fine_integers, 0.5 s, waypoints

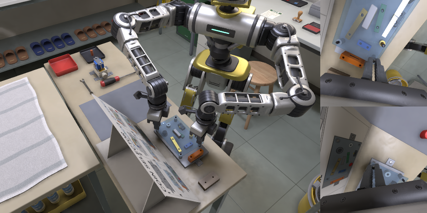R 475 -97 48, -1 -1 -100, -98 -22 1, 8. L 460 86 49, 0 0 -100, -98 18 0, 7. Base. Camera 1008 202 803, -61 -33 -73, -47 88 0
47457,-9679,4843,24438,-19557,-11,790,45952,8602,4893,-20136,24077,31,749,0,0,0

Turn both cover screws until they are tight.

47537,-9654,4938,18179,-25505,17,2290,45853,8565,4900,-12655,28735,26,1849,-5,8,1
